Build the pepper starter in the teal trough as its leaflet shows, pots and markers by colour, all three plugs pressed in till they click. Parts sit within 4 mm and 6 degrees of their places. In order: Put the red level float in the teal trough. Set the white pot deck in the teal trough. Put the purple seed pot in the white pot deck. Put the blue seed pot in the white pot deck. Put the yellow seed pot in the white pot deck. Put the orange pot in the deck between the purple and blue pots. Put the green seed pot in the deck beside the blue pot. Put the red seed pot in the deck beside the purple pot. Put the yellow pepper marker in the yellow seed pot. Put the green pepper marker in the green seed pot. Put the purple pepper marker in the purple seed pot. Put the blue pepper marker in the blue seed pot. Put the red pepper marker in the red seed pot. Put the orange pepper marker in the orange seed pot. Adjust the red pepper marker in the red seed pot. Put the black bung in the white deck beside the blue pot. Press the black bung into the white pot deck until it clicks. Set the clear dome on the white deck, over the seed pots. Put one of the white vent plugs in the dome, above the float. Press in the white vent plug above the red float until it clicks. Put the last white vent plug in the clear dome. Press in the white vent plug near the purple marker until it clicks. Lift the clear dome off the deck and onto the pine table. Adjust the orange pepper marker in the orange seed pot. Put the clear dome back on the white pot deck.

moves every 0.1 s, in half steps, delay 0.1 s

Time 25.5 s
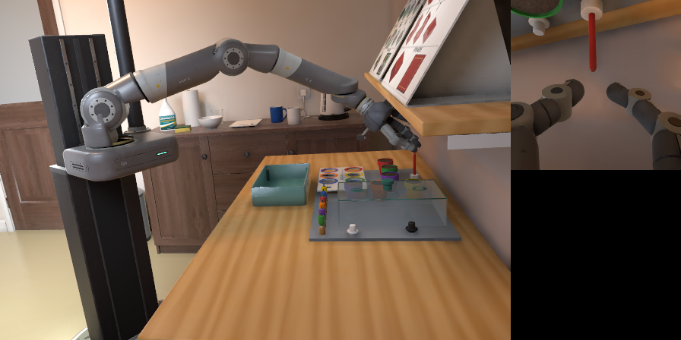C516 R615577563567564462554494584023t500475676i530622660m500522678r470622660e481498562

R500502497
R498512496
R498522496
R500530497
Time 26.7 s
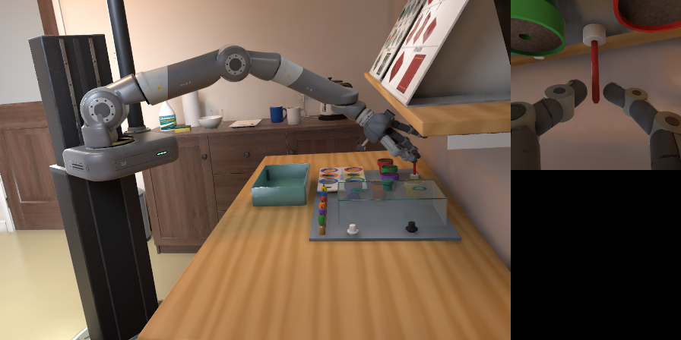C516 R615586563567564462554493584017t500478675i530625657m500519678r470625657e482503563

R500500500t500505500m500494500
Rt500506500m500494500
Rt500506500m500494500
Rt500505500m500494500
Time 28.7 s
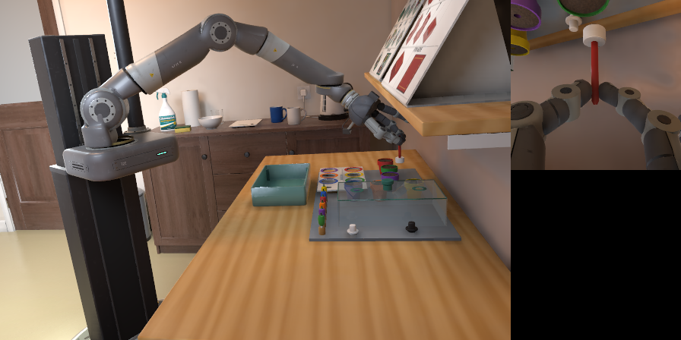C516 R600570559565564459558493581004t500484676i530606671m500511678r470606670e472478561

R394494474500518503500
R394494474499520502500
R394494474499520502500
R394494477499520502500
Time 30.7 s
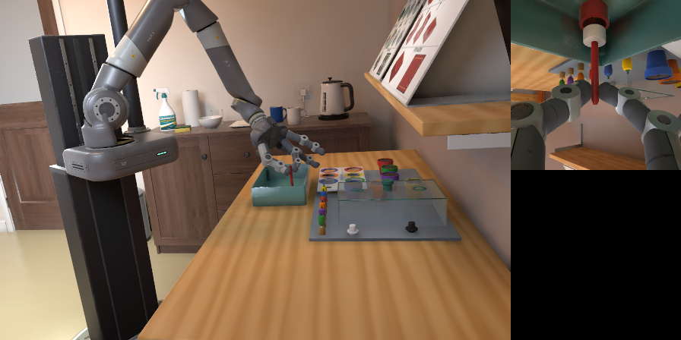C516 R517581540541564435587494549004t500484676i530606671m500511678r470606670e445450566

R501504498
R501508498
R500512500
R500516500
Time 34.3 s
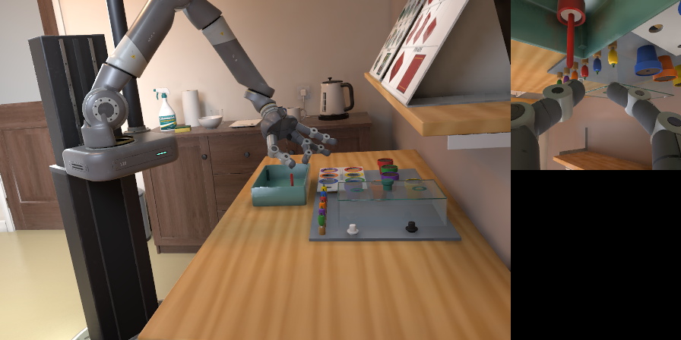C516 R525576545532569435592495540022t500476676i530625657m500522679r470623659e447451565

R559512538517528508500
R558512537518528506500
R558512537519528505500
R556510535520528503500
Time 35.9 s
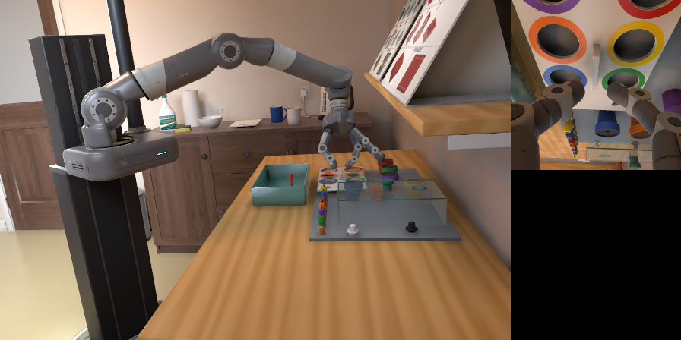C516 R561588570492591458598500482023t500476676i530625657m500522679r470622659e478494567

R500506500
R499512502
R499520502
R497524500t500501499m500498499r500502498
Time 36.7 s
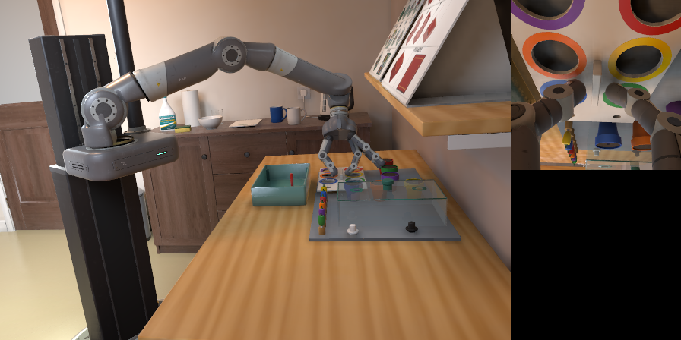C516 R560595570492591458598500482020t500477676i530625657m500520678r470625657e479496567

hold
R500500500t500504500m500495500
Rt500505500m500494500
Rt500505500m500494500
Rt500505500m500494500
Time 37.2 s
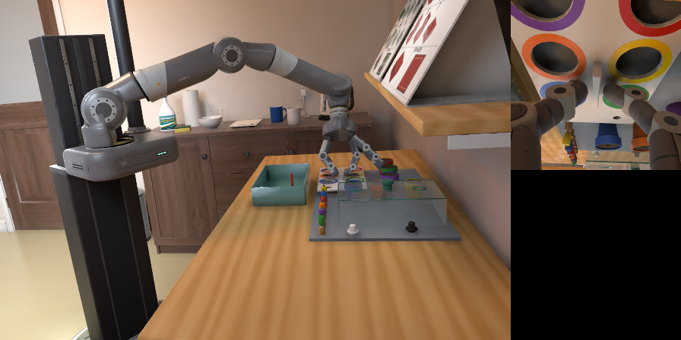C516 R560595570493591458598500482013t500480676i530625657m500517678r470624657e479497567

Rt500505500m500494500
Rt500505500m500494500
Rt500503499m500494498
Rt500509496i500495504m500484492r500495505
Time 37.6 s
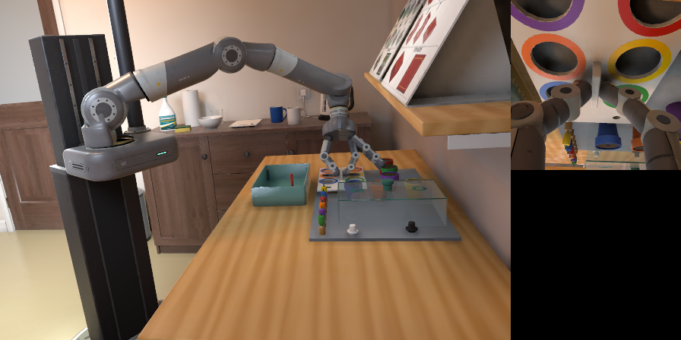C516 R560595570493591458598500482005t500484676i530625657m500512679r470624657e479497567

Rt500516492i500493506m500474485r500493506
Rt500518491i500493506m500472484r500493506
Rt500519491i500492506m500471484r500492506
Ri500492506r500492506
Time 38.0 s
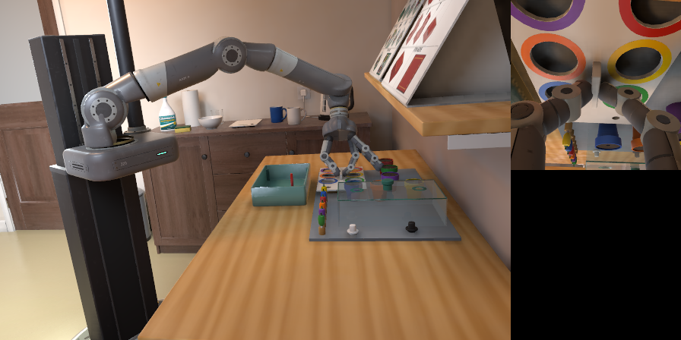C516 R560595570493591458598500482002t500486675i530618662m500510678r470618663e479497567

Ri500492505r500492506
Ri500492505r500492505
Ri500492505r500492505
R500496500i500492505
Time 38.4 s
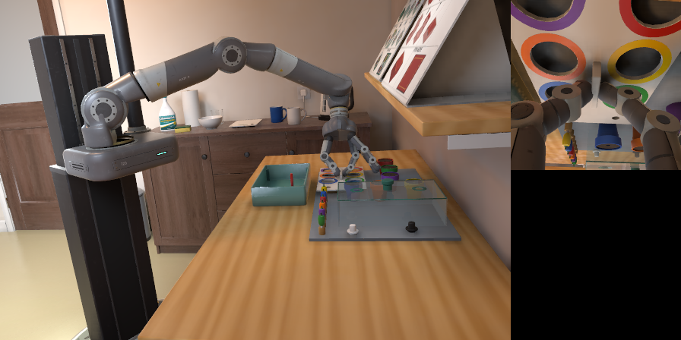C516 R560595570493591458598500482002t500486675i530608669m500510678r470608670e479497567

R498486499i500492505r500494504
R498474499i500491504r500495503
R493454500i500492504
R486440499r500499500
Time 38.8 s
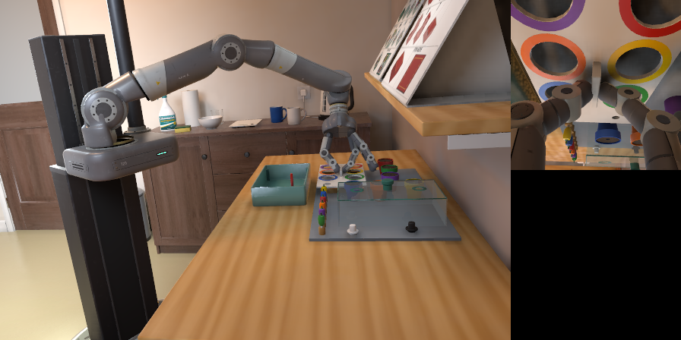C516 R560591570493591459598500482002t500486675i530598674m500510678r470601674e478495567

R468428498e475432486
R448428495r500499500
R429440491r500497501
R412460490499500502500
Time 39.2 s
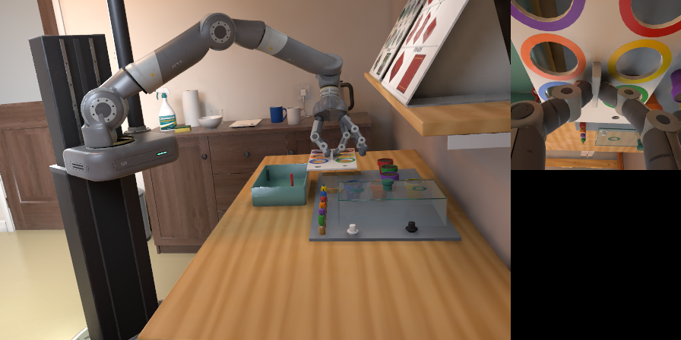C516 R549575569493591459598499482002t500486675i530595676m500510678r470599674e469474563

R404478490r500496501
R403488491
R404494490
R406496491
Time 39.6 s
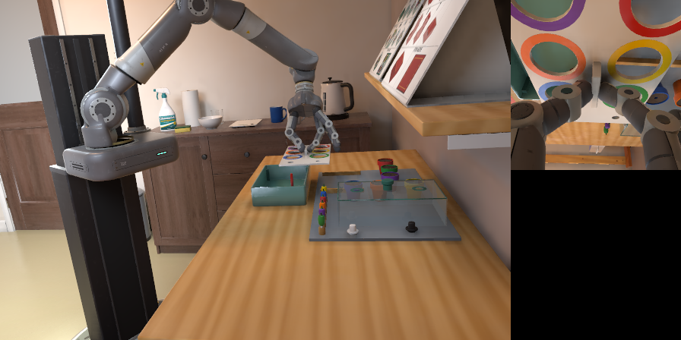C516 R531572567494591458599499483002t500486675i530595676m500510678r470595676e460461560

R416502491
R432510493
R460518497
R483520499
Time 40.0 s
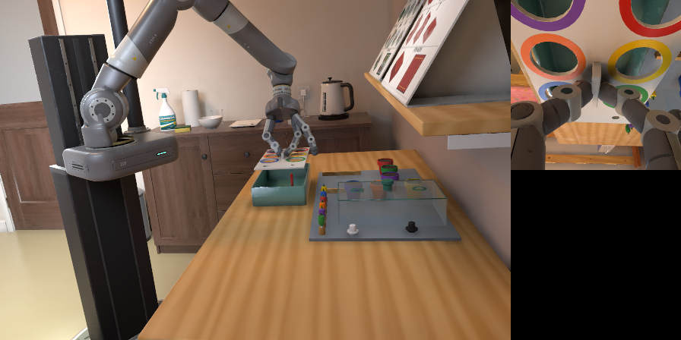C516 R514573565493591458598499483002t500486675i530595676m500510678r470595676e449451558

R494512501
hold
R498498499
hold
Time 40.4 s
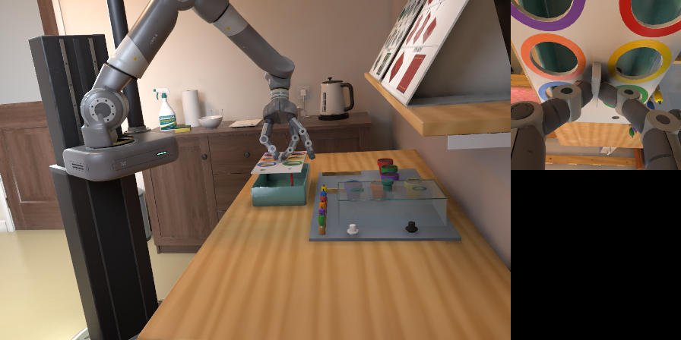C516 R513575565493591458598500482002t500486675i530595676m500510678r470595676e450451558

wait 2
R503506500500498500500
R504512501
R503516500
R500518500498500499500
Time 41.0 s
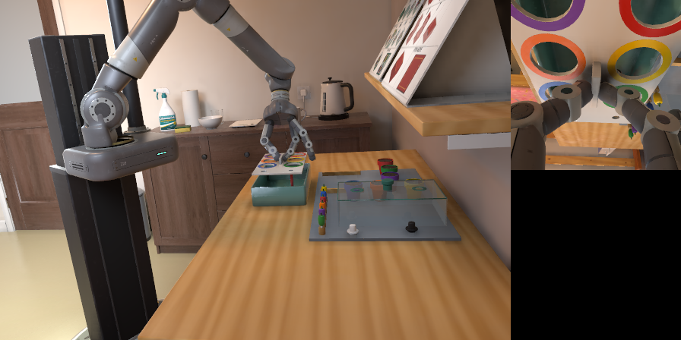C516 R513577565493591458599500483002t500486675i530595676m500510678r470595676e450452558

R498522499
R499526502
R500524500
R500520500
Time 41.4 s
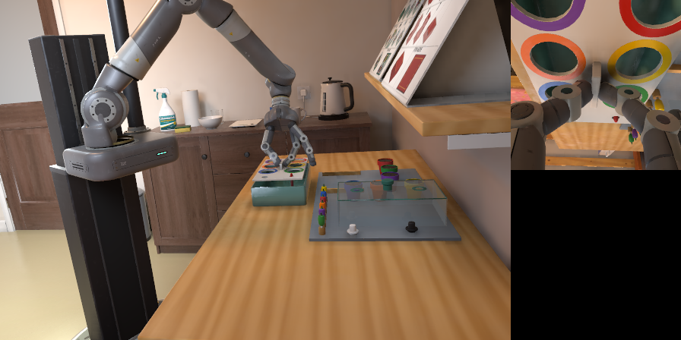C516 R513582565493590457599500483002t500486675i530595676m500510678r470595676e453454559

hold
hold
R500498500
hold
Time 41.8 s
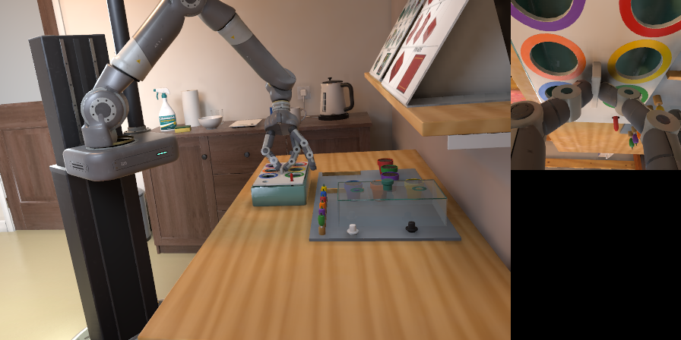C516 R513585565493590457599499483002t500486675i530595676m500510678r470595676e454455560

R500500500
R500504500
R499508502
R499510502
R500510500
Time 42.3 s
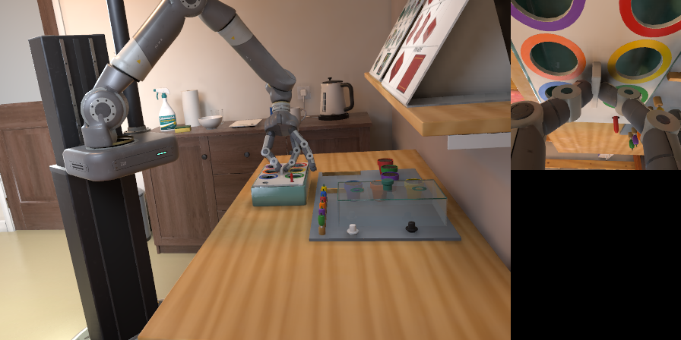C516 R513586565493590457599499483002t500486675i530595676m500510678r470595676e455456560

R500512500
R500512500
R498508499
hold
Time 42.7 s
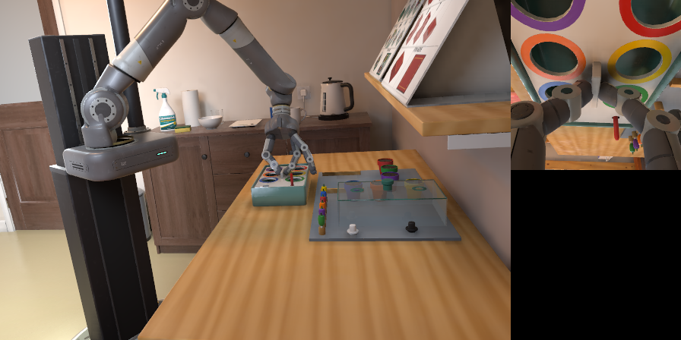C516 R513589565493590457599500483002t500486675i530595676m500510678r470595676e456457561

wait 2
Rt500514494m500478490r500500501
Rt500505498m500492497r500500501
Rt500499500m500501500r500499500
Rt500498500m500502500r500499500
R500500500t500497500m500503500
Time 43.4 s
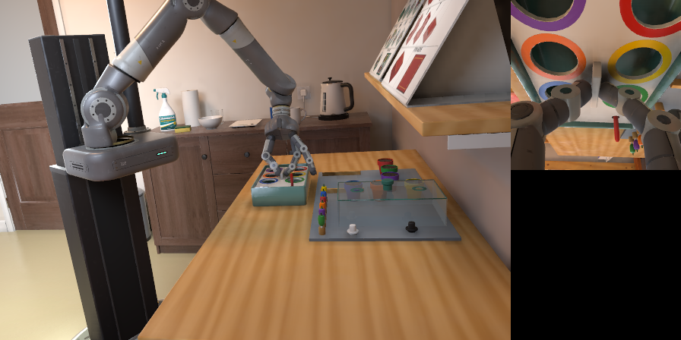C516 R513589565493590457599499483005t500484676i530595676m500512679r470594676e456457560

Rt500496500m500503500
Rt500494500i500515492m500506500r500515492
R500500500t500494500i500520489r500520489
Rt500495500i500520488r500520488
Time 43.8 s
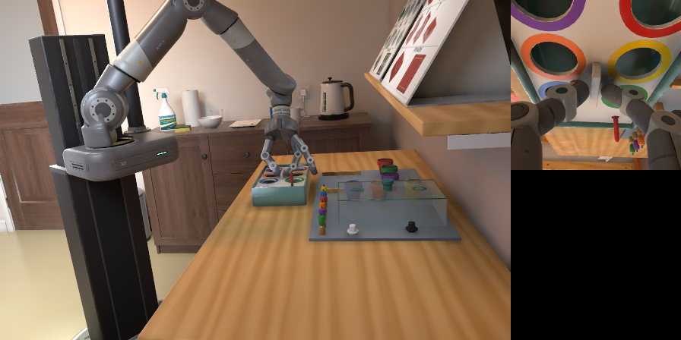C516 R513589565493590457599499483014t500480676i530602673m500517679r470601673e456457561

Rt500496500i500516489r500517488
Ri500511491r500511491
Ri500508494r500508494
Rt500499500
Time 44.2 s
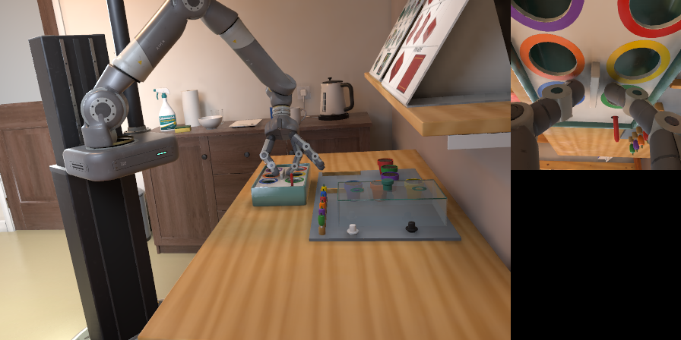C516 R513589565493590457599499483020t500475676i530622659m500519679r470623659e456457561

Rt500501500i500502498m500500499
hold
R500498500i500502498
R500486500t500501500
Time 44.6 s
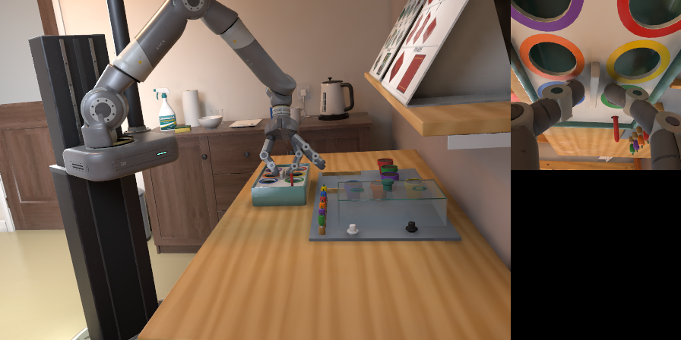C516 R513589565493590457599499483020t500476676i530622660m500519678r470624657e456457561

R501474498500498500500t500495500m500506500
R508470496500494500500t500487500m500514500
R523472493500488500500t500479500m500522500
R551480486500474500500t500484500
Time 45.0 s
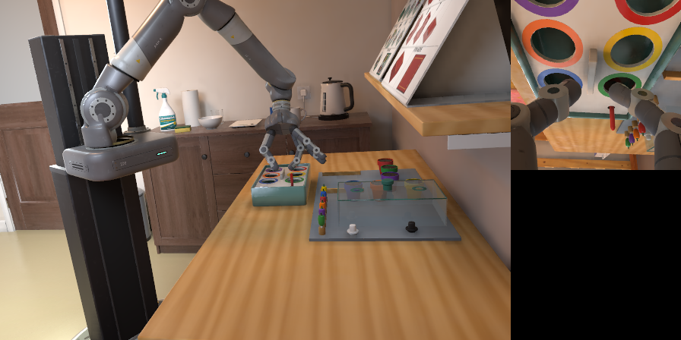C516 R515584565495590457599499487034t500470676i530623659m500527678r470624657e454455560

R570492478499458502500
R577498476497450500500m500504500
R575500474497446500500
R570500478497444500500
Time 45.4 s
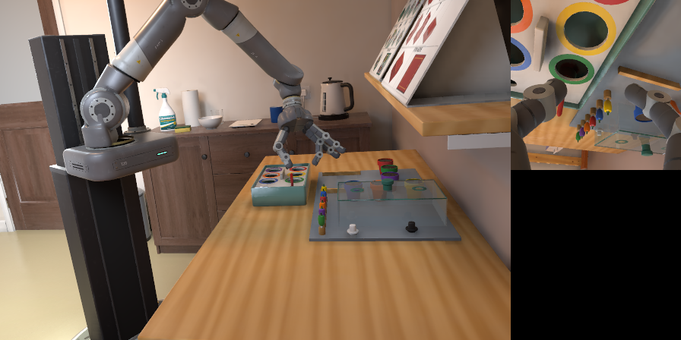C516 R530582560508590457598500519061t500457676i530623659m500541678r470624657e456456557

R567500478498444499500
R567500478497444498500
R564498476497444498500
R561500479500444497500
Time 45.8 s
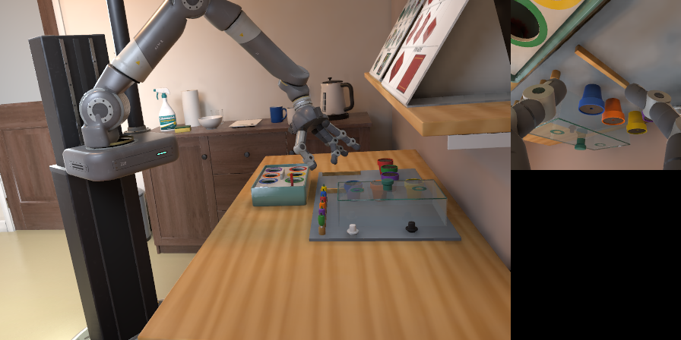C516 R546582555525589462581502558062t500457676i530623659m500542678r470624657e458457553

R563500477500444497500
R563500477498444496500
R565498477498442496500
R565500477500444497500
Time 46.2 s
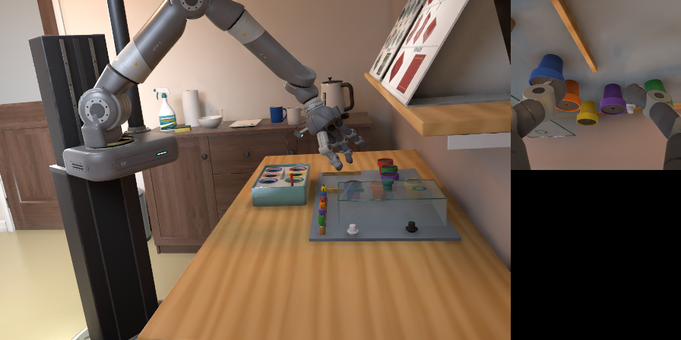C516 R560582551540588475549502587062t500457676i530623659m500542678r470624657e459458544

R568500474500444497500
R571500474500446497500
R572500475500448497500
R572504475502452497500
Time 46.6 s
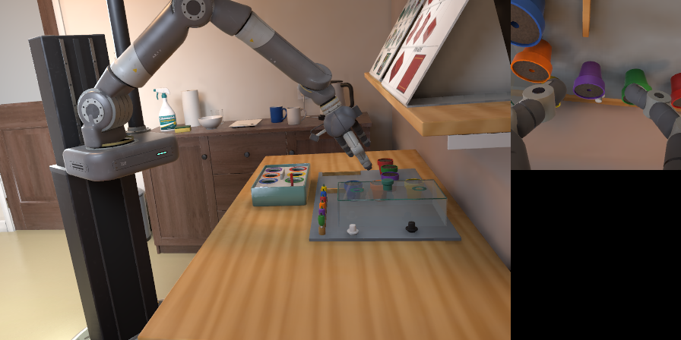C516 R576582546548587492509504600062t500457676i530623659m500542678r470624657e464464529

R572508475502458497500
R554514479502470497500
R531520489501484498500
R514514495500492497500
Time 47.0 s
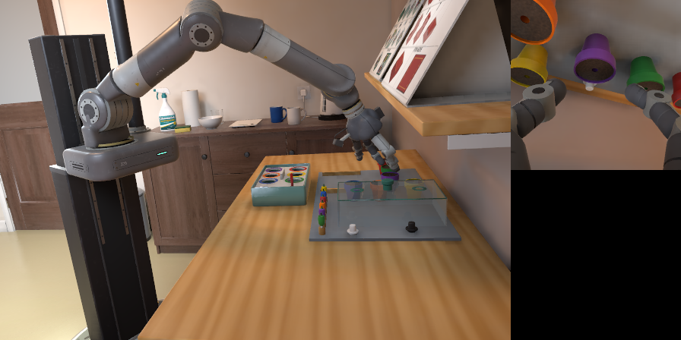C516 R589584541549587506482503598062t500457676i530623659m500542678r470624657e469479513

hold
hold
hold
R500506500
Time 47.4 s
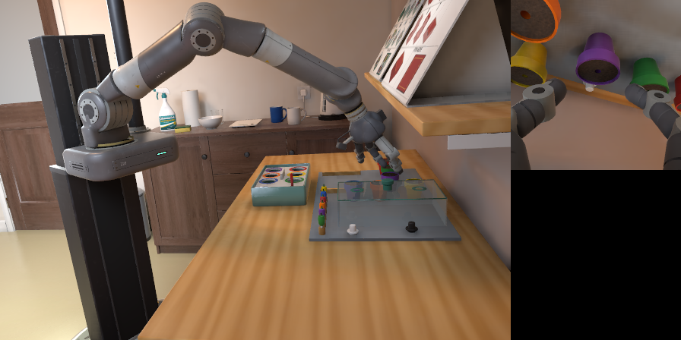C516 R590585541550587507480503598062t500457676i530623659m500542678r470624657e471482512

R499514502
R499522502
R497524500i500502498
R498520499t500503500i500500499m500495500r500499501
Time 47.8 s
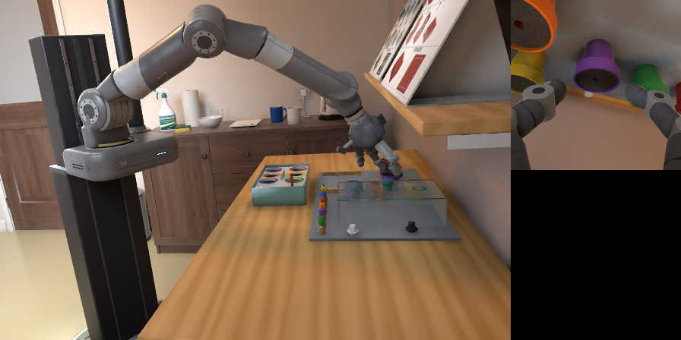C516 R590589541550587507480503598062t500457676i530623659m500542678r470624657e471483512

R500516500t500502500i500502498m500498500r500500499
Rt500503500i500502498m500496500r500499501
Rt500501500i500503497m500501500r500501499
Ri500505496r500504496
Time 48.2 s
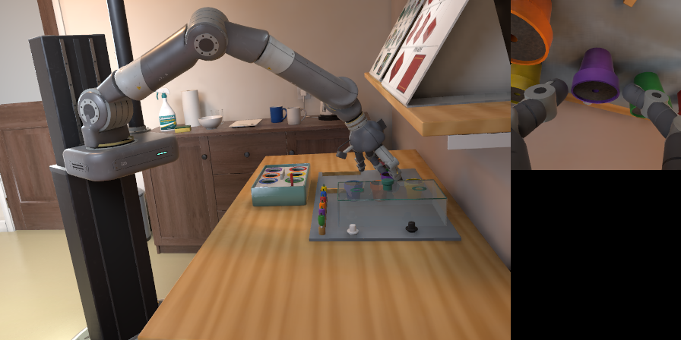C516 R590592541550586507480503598057t500459676i530620661m500538678r470622659e472485512

R498500499t500505500m500495500r500503497
Ri500505496m500495500r500502498
Rt500505500
Rt500505500m500495500
Rt500503499r500502498
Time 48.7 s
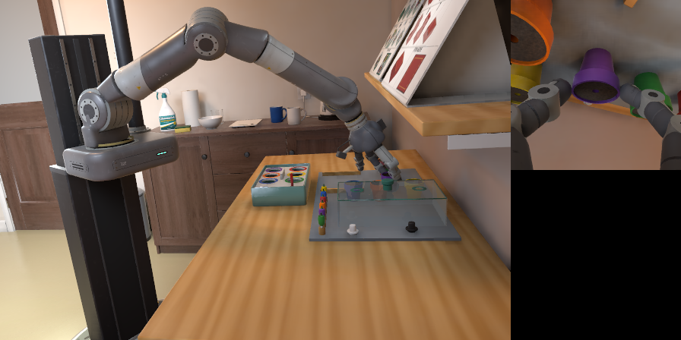C516 R590592541550586507480503598049t500463676i530624658m500535678r470622659e472484512

Rt500503499i500496503m500495499r500499501
Rt500504499i500494505m500494499r500497503
Ri500493506r500496503
Ri500492506r500496503
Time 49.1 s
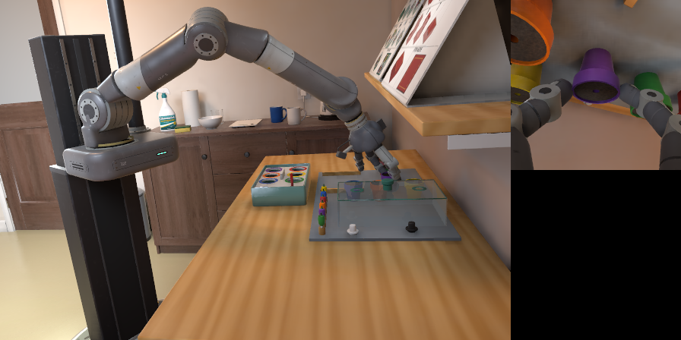C516 R590592541550587507480503598047t500464676i530621660m500534678r470620661e472484512

Ri500492506r500497503
Rr500495504
R500492500i500495503r500497502
R500478500r500499500
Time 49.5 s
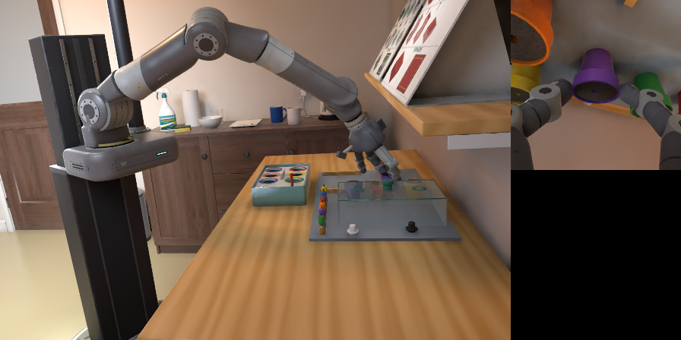C516 R590592541550587507480503598046t500464676i530613667m500534678r470616664e472485512

R488460506500504500500e485474496
R469446517500510500500r500505496e474448511
R448444531500516500500e465422536
R426452547500524500500
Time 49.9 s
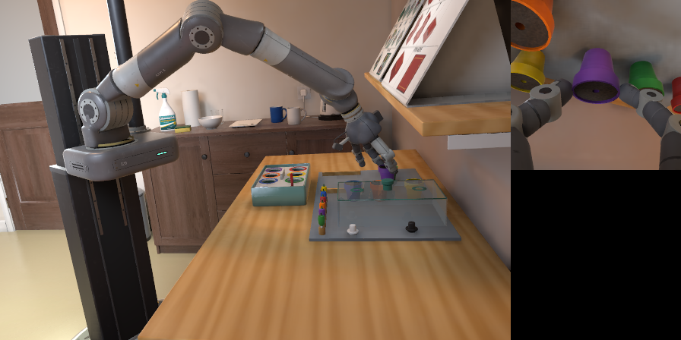C516 R587584543550586506483503599046t500464676i530609668m500534678r470610669e469478513

R413468552499532502500i500501500r500506495
R406480554500536503500
R407488555502538501500
R410492552499538502500
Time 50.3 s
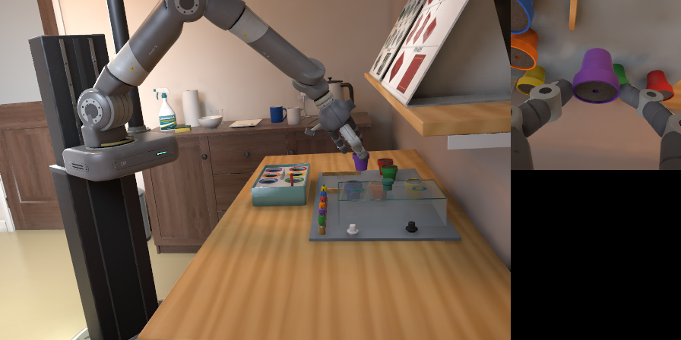C516 R569576554550586495506503600046t500464676i530610668m500534678r470610669e459459530

R413496552499538502500
R415498551499538502500
R414498550499538502500
R413498552499538502500
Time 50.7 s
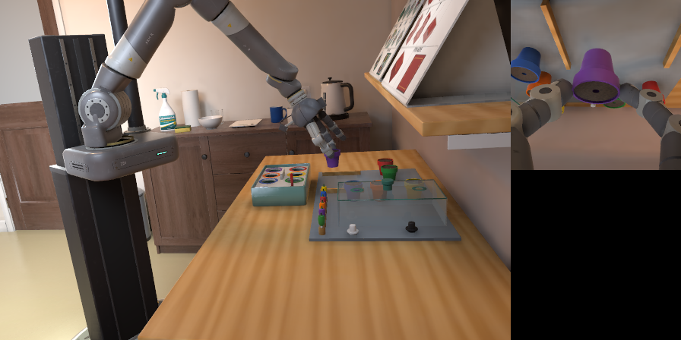C516 R549575564547586481534502594046t500464676i530610668m500534678r470610669e450449547

R411498553499538502500
R410500555499540502500
R409500556499538502500e483496535
R406498557500536503500
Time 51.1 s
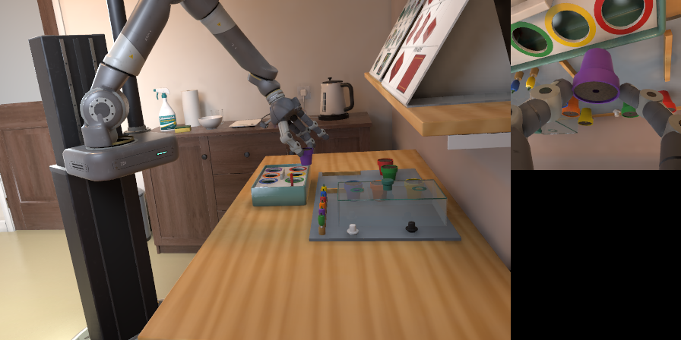C516 R527574577538586467563502578046t500464676i530610668m500534678r470610669e442446559

R410502552500530503500
R421508548499524502500
R442518536499518502500
R470524520
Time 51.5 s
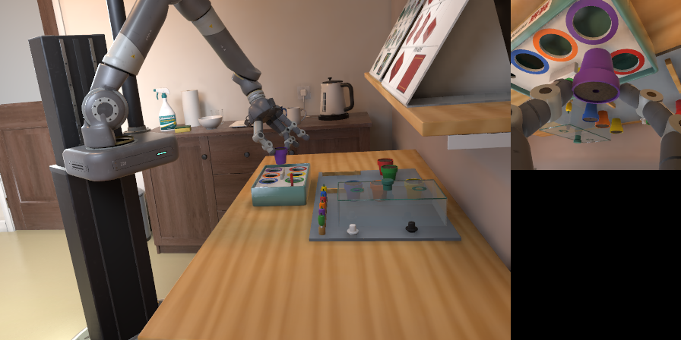C516 R510575587531586460577502564046t500464676i530610668m500534678r470610669e440445564

R488522506500502503500
hold
hold
hold
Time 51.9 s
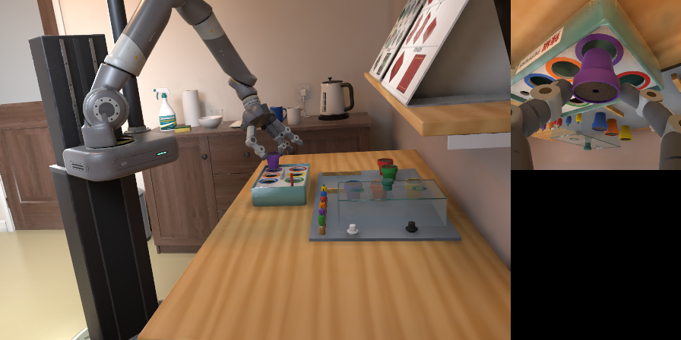C516 R506579589529587459579503561046t500464676i530610668m500534678r470610669e441447567

hold
R502510501
R502520501
R502528501
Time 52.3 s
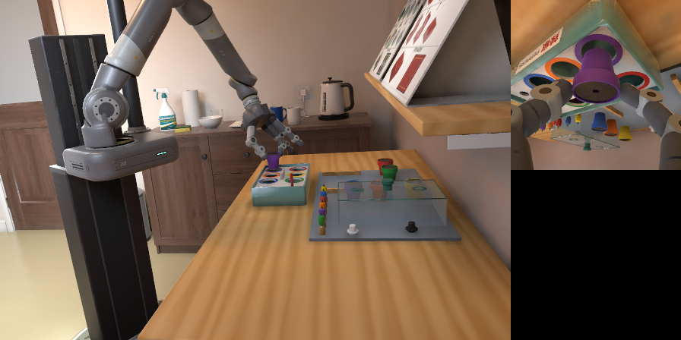C516 R506580589528587459579503561046t500464676i530610668m500534678r470610669e442447567

R500532500
R498530499
R498524499
R500512500
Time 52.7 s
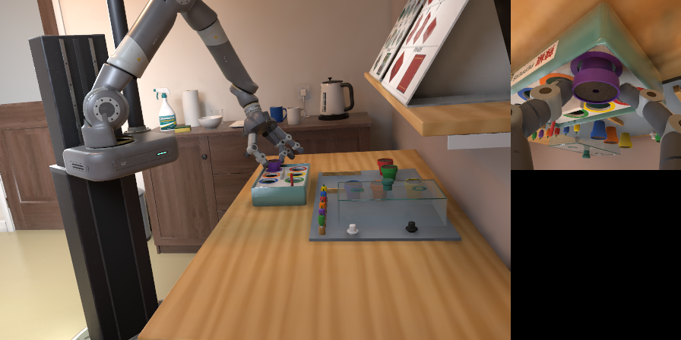C516 R506586590528587459579503561046t500464676i530610668m500534678r470610669e445451569

hold
hold
hold
hold
